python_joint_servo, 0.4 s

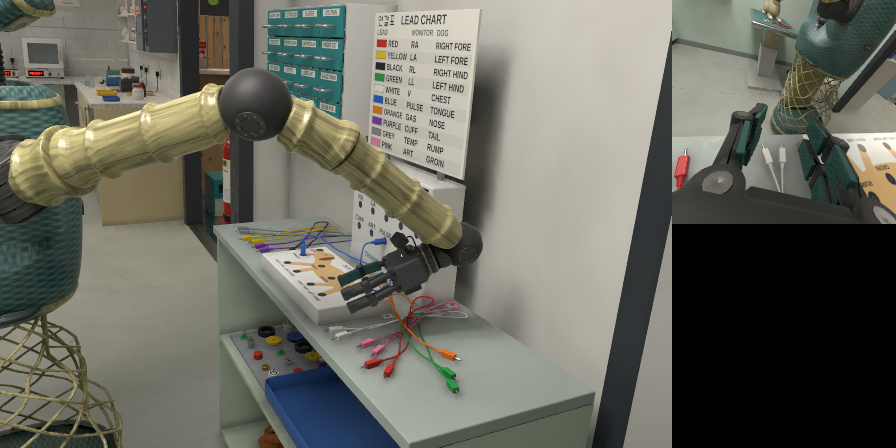R joints 123 42 10 71 -22 -115 14, 625 -551 859, -82 36 -44, 39 92 3, 53. Torso joints 497. Base. Camera 55 -1498 1328, 47 84 -29, 88 -48 4
arm.servo_j([2.143, 0.736, 0.176, 1.247, -0.382, -2.012, 0.238])
arm.gripper.move(0.053)
torso.move(0.497)
base.move(0.000, 0.000, 0.000)

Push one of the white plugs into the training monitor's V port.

arm.servo_j([2.085, 0.548, 0.042, 1.264, -0.522, -1.972, -0.078])
torso.move(0.496)
base.move(0.000, 0.000, -0.001)
